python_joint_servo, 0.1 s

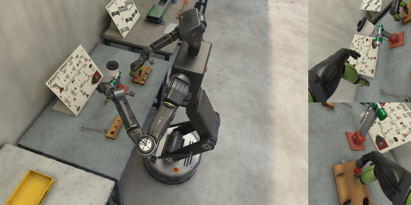R joints 44 60 -74 110 55 -39 9, 417 -195 806, -1 -1 -100, 71 71 -1, 26, tips 15 26 124, 24 67 125, 6 67 125, -10 40 66, -22 39 60. L joints 19 70 -16 129 65 -48 -11, 453 241 1031, 46 0 -89, -56 78 -29, 88, tips 16 5 125, 24 -98 126, 6 -98 125, -10 -41 66, -21 -39 60. Torso joints 454. Base. Camera -47 1006 2042, 16 -62 -77, -95 -31 6
right.servo_j([0.761, 1.050, -1.290, 1.924, 0.957, -0.674, 0.157])
right.gripper.move(0.026)
right.move_thumb(0.015, 0.026, 0.124)
right.move_index(0.024, 0.067, 0.125)
right.move_middle(0.006, 0.067, 0.125)
right.move_ring(-0.010, 0.040, 0.066)
right.move_little(-0.022, 0.039, 0.060)
left.servo_j([0.334, 1.214, -0.287, 2.259, 1.136, -0.845, -0.197])
left.gripper.move(0.088)
left.move_thumb(0.016, 0.005, 0.125)
left.move_index(0.024, -0.098, 0.126)
left.move_middle(0.006, -0.098, 0.125)
left.move_ring(-0.010, -0.041, 0.066)
left.move_little(-0.021, -0.039, 0.060)
torso.move(0.454)
base.move(0.000, 0.000, 0.000)

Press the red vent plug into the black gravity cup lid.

right.servo_j([0.763, 1.048, -1.306, 1.914, 0.946, -0.659, 0.163])
right.move_index(0.024, 0.068, 0.125)
right.move_middle(0.006, 0.068, 0.125)
right.move_little(-0.021, 0.039, 0.060)
left.servo_j([0.336, 1.214, -0.287, 2.259, 1.136, -0.847, -0.197])
left.move_thumb(0.016, 0.004, 0.125)
left.move_little(-0.021, -0.039, 0.059)
